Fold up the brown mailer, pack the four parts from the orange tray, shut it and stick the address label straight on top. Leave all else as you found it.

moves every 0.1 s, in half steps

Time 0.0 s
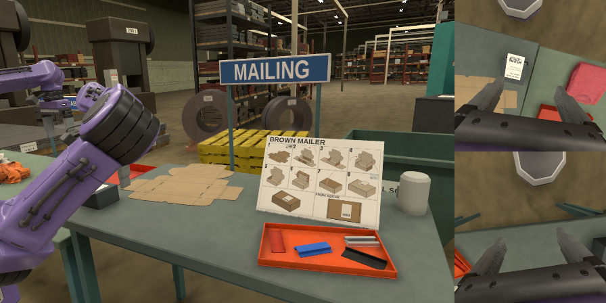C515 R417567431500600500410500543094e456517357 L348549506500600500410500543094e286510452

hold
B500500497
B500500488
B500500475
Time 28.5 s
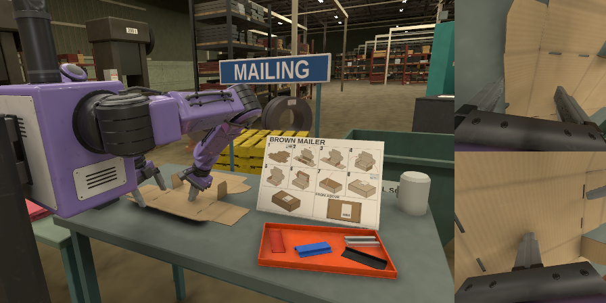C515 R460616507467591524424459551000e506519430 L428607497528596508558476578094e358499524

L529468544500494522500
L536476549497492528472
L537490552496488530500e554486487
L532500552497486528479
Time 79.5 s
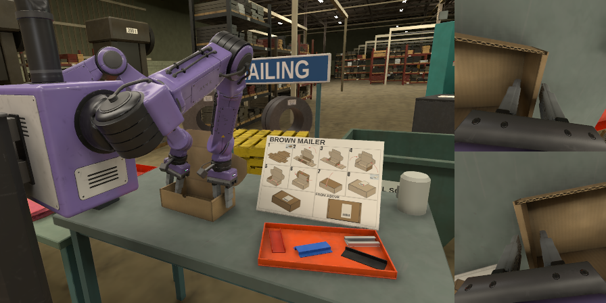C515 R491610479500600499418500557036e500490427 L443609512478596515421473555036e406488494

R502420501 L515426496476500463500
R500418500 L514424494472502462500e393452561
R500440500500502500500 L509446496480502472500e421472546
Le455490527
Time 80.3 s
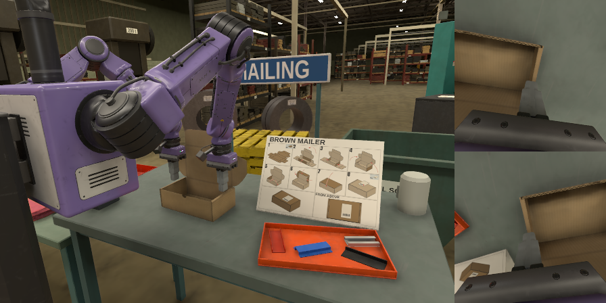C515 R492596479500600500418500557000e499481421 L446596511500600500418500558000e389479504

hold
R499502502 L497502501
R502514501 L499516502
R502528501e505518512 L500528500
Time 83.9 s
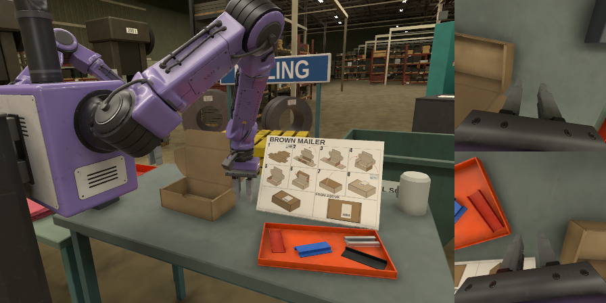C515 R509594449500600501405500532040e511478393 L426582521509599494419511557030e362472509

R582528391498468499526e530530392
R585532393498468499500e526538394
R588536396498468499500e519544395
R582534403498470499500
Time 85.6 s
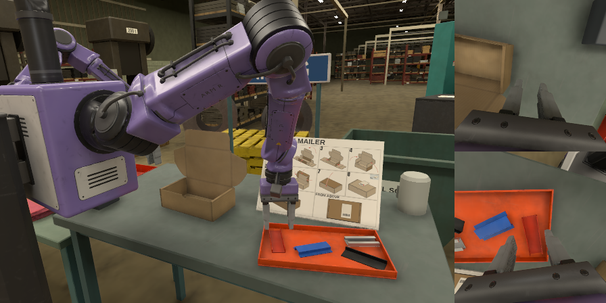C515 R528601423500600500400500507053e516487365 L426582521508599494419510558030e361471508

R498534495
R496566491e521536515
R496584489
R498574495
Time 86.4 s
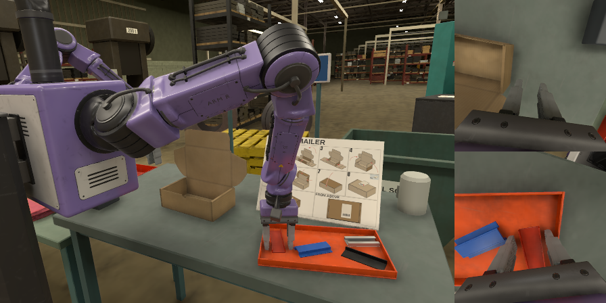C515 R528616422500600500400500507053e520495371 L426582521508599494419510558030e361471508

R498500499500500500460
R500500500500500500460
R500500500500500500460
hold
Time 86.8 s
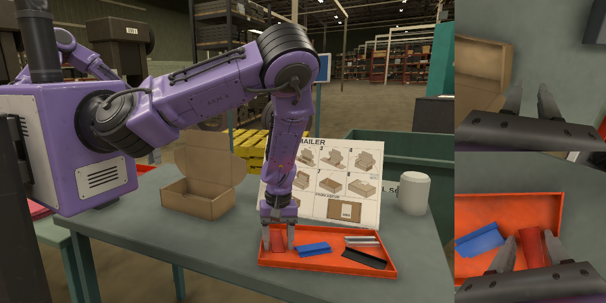C515 R528616422500600500400500507053e520495371 L426582521508599494419510558030e361471508

hold
R500500500500500500464
hold
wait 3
R496456504500506500500
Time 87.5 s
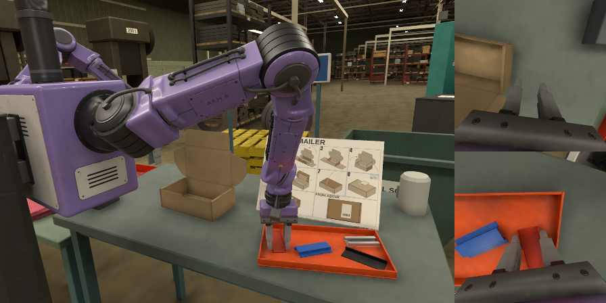C515 R528616422500600500400500507036e520495371 L426582521508599494419510557030e361471508

R489418513500512500500e475452474
R471400535500516500500
R452416556500516500500 L498498499
R433438580500516500500
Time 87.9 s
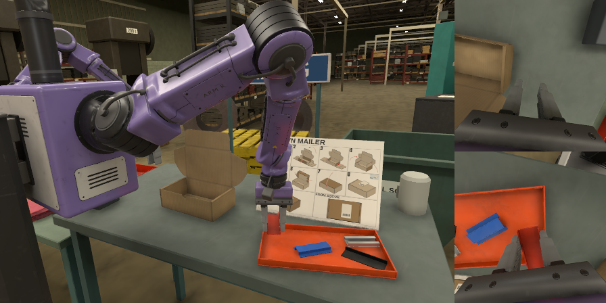C515 R525604425500600500401500514036e516486370 L426582521508599494419510557030e361471508

R421454595500516500500e486460582
R414464600502516501500
R412468599502518501500
R408476595502518501500
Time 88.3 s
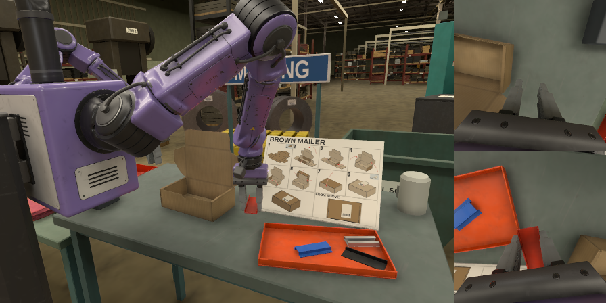C515 R512596441501600499403501523036e513479386 L426582521508599494419510557030e361471508

R403482595502518501500e465480605
R399490595502516501500e461488605 Le496504504
R397494594502516501500e456494601
R398496592502516501500
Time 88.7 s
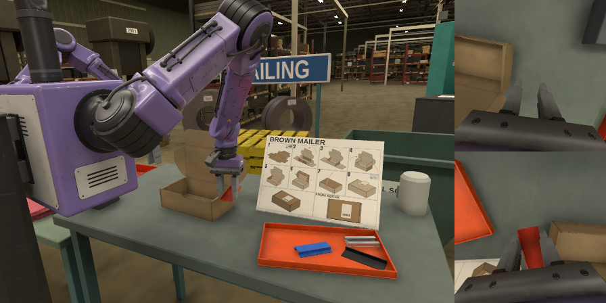C515 R493593459501600499406501534036e506476404 L426582521509599494419510558030e360471509

R398496592502518501500
R398494592502518501500
R398494592502518501500e437512585
R398494592502516501500e436518578
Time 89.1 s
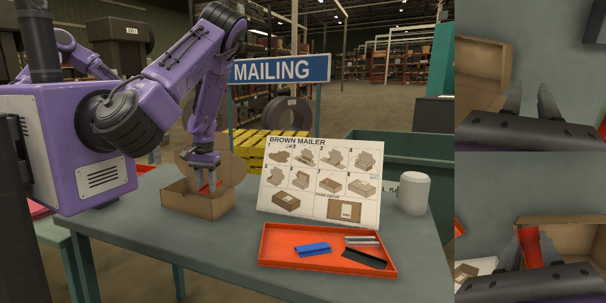C515 R476592475501600499410501544036e494476421 L426582521508599494419510557030e360472509

R398496592502516501500e436522573
R400496593502516501500e431524571
R401500589502516501500e430530568
R417520577502514501500e436540562
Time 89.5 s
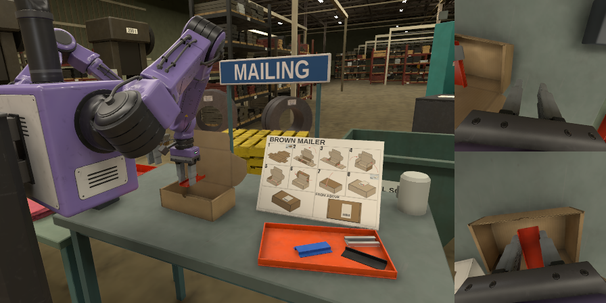C515 R458592490500600499415501552036e483481434 L426582521508599494419510557030e360472509

R434544561503512499500e445550555
R463578538
R484598519
R500604504
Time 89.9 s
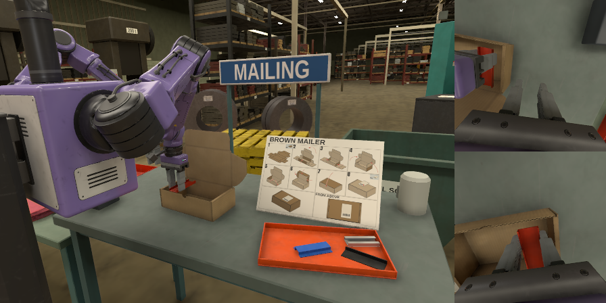C515 R449601498500600499418501557036e475491443 L426582521509599494419510557030e360472509

R504592500e498564526
R504560500
R504530500502500501500
hold
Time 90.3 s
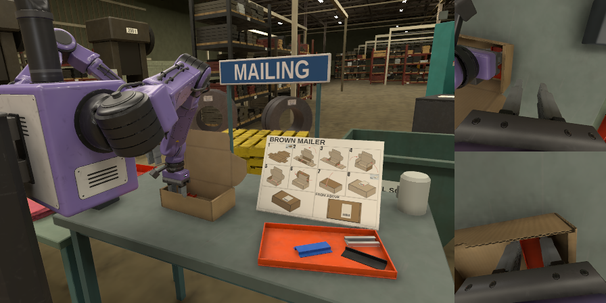C515 R449616499500600499418500557036e474500447 L426582521508599494419510557030e360472509

hold
hold
R500498500501500498510
R500500500501500498508
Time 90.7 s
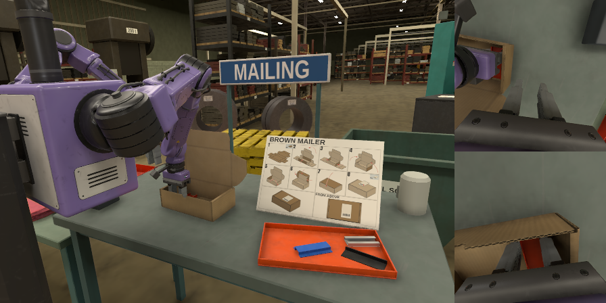C515 R449616499500600500418500557036e475500447 L426582521508599494419510558030e360472509

hold
R501500498
R501492498
R503454499
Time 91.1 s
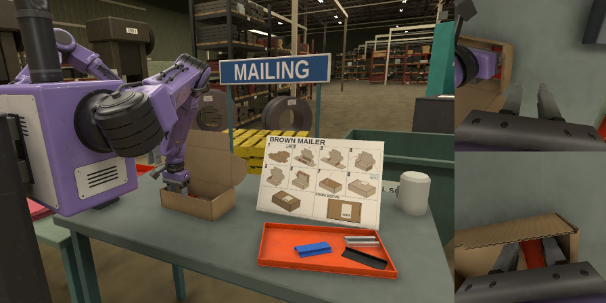C515 R449616498500600500418500557044e474499447 L426582521509599494419510557030e360472509

R502410501
R506380496e522424460
R515382487500502500500e528426454
R541414467499508502500
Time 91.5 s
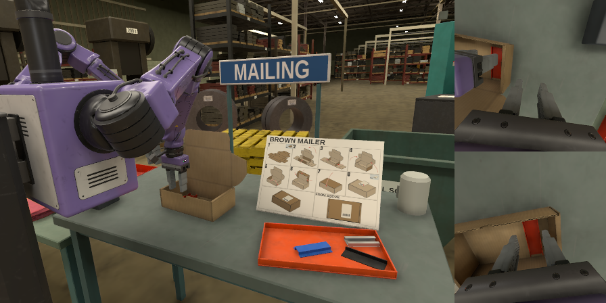C515 R450599498500600501418500557044e477488441 L426582521509599494419510557030e360472509

R571450448499516502500
R595480431497522501500
R607496424498524499500e557464439
R611500421498524499500
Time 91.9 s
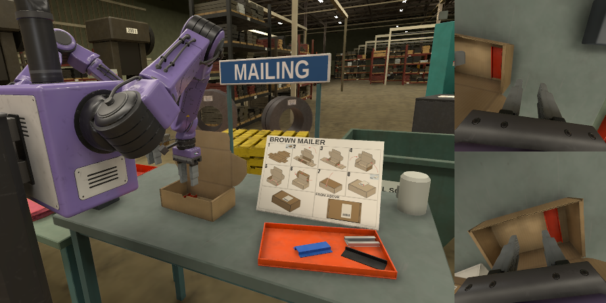C515 R464592488500600500425500566044e485479431 L426582521509599494419510557030e360472509

R612502420500524500500
R610502419500524500500
R611502417498524499500e552484428
R610502419498524499500
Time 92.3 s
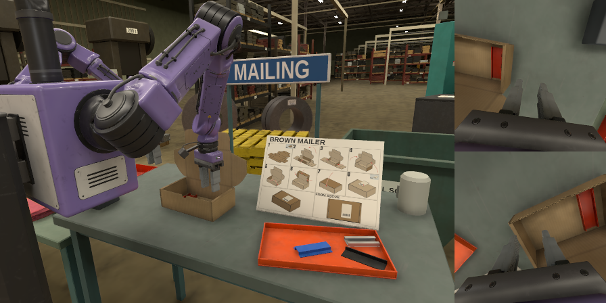C515 R481593476500600501433499575044e495475419 L426582521509599494419510557030e360472509

R612502420498524499500
R612502420500524500500
R612504420498524499520e544500421
R611506417498524499500e542506420
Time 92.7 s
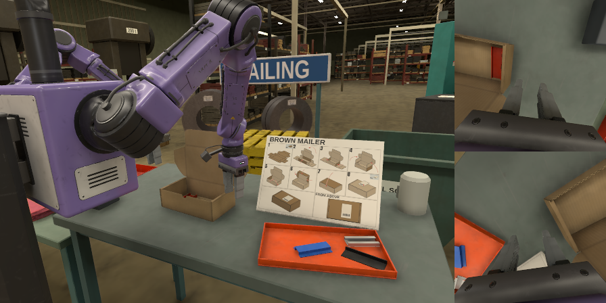C515 R503593460500600501446499584058e503474406 L426582521509599494419510557030e360472509

R607510415498524499500e539510423
R605514412498524499500e532510427
R601516410498524499500e530514428
R602520408498524499500e527518428
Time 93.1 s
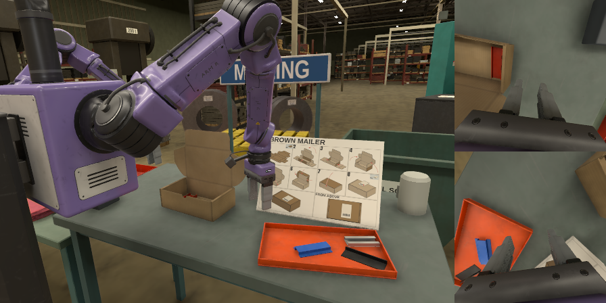C515 R521595445499600500459500591064e510476392 L426582521509599494419510557030e360472509

R600520407499524497500e524522429
R600522407501526498500
R600520407501524498500
R600520407498524499500
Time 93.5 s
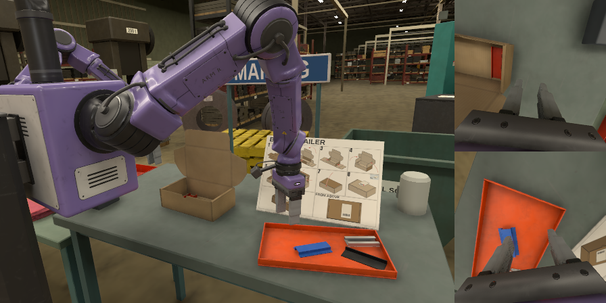C515 R536598431500600500472499596064e514481379 L426582521509599494419510557030e360472509

R596518412498522499500e516534445
R567514437498516499500
hold
hold
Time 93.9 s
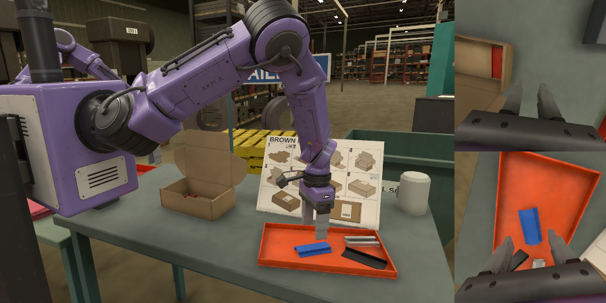C515 R551602417499600500483500599064e516485371 L426582521508599494419510557030e360472509

hold
hold
hold
hold
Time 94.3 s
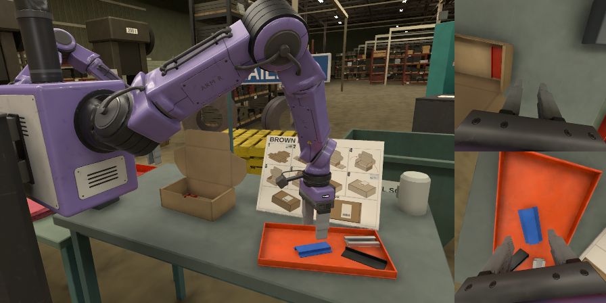C515 R551602417500600500483500599064e516485372 L426582521509599494419510557030e360472509

R502532501500500500503
R503564504500498500500
R501582503
R501574503e522548522
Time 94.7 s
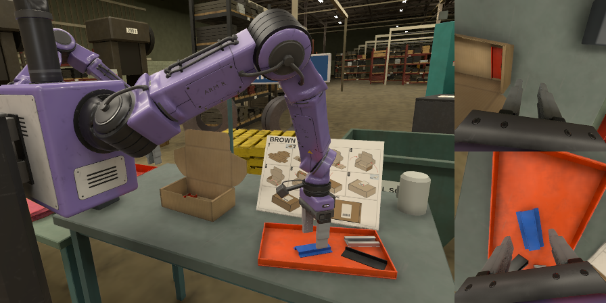C515 R551608417500600500483500599067e519490375 L426582521509599494419510557030e360472509

R500546500
R500522500
hold
hold
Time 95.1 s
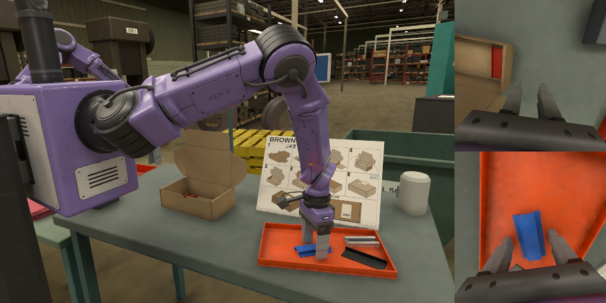C515 R551616417500600500482500598067e521494377 L426582521508599494419510558030e360472509

hold
R500500500500500500460
R500500500500500500460
R500500500500500500460
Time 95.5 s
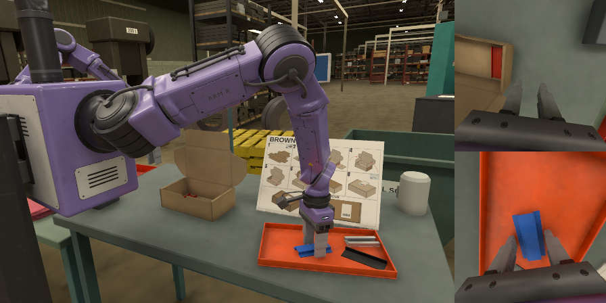C515 R551616418500600500482500598038e520494377 L426582521508599494419510557030e360472509

R498500499500500500462
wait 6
R499500502
hold
hold
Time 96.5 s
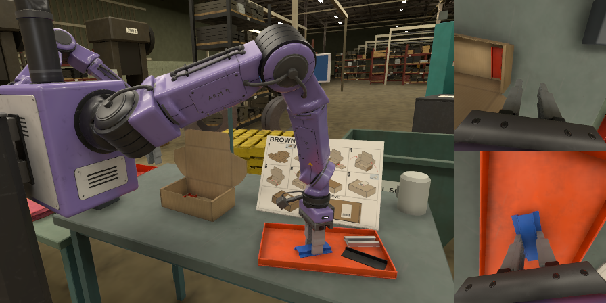C515 R551616418500600500482500598026e520494377 L426582521508599494419510557030e360472509

hold
R496458504500492500500
R490420511500484500500
R469406531500478500500e471440481
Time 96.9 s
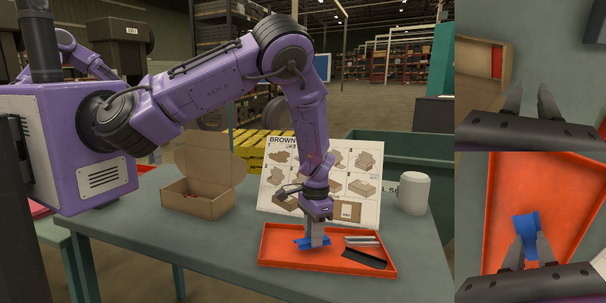C515 R550608419500600500477500597026e519490375 L426582521508599494419510557030e360472509

R444424548500478500500e475448505
R420450570500478500500e479458532
R411466583500476500500e481462551
R404476588499476502500e480470562
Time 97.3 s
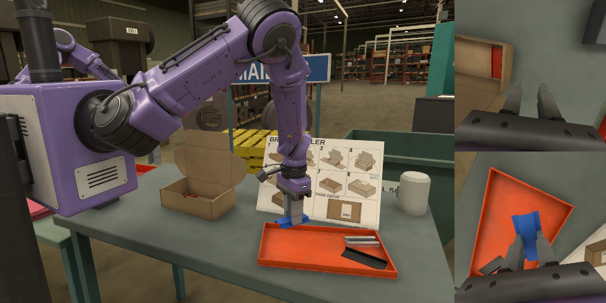C515 R537599431501600500464500593026e515482379 L426582521508599494419510557030e360472509

R403476590499476502500e480474566
R401474589500478500500e478476567
R401474589502478501500
R400478588502478501500
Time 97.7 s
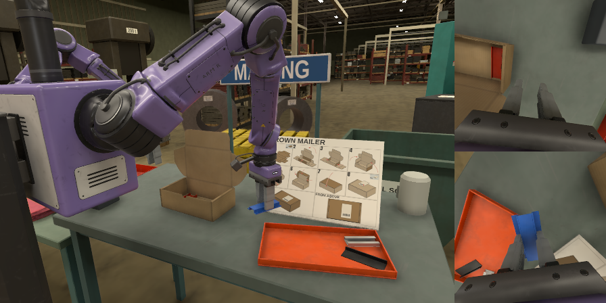C515 R520595446500600500452501588026e511477391 L426582521508599494419510558030e360472509

R401482589502476501500
R401486589500476500500e469494576
R401490591500478500500
R401492591502478501500
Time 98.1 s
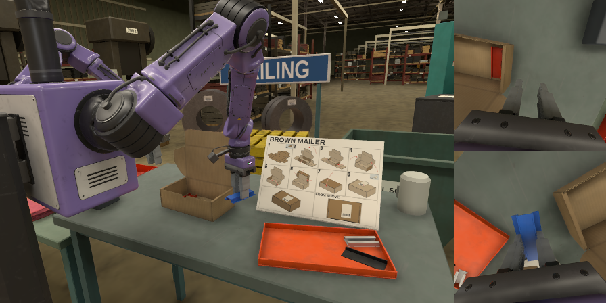C515 R503593462501600499440501580026e505475404 L426582521508599494419510557030e360472509

R401494591502478501500
R401494589502478501500e463514573
R401496589502478501500
R401496589502476501500
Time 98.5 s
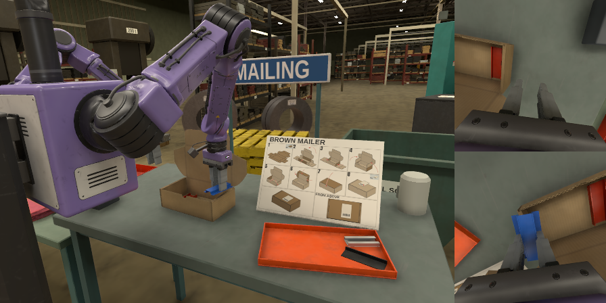C515 R486593477501600500430501571026e498477418 L426582521508599494419510557030e360472509

R401496589502476501500
R401496589500476500500e452530570
R403500586500478500500e453536566
R419522573502482501500
